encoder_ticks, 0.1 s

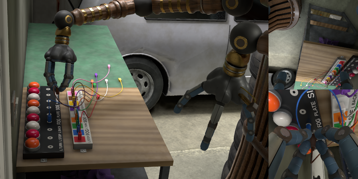R joints 48 77 -91 76 96 -70 -96, 812 -252 146, 9 41 -91, -53 79 30, 16, tips 0 -17 179, 18 0 178, 1 19 179, -19 -1 179. L joints 99 97 -84 143 -75 77 102, 395 367 322, 5 -20 -98, 53 83 -15, 195, tips 0 110 179, 110 0 179, 0 -110 179, -110 0 179. Torso joints 452. Base. Camera 892 1336 885, -23 -88 -42, -97 21 10
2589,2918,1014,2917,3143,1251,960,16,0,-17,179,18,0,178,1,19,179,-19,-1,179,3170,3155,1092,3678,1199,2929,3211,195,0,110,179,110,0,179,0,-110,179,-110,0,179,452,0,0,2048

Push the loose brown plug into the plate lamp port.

2562,2864,1034,2818,3164,1280,844,2,0,-17,178,17,0,179,-7,9,173,-9,7,174,3171,3154,1091,3678,1199,2929,3210,195,0,110,179,110,0,179,0,-110,179,-110,0,179,452,0,0,2048
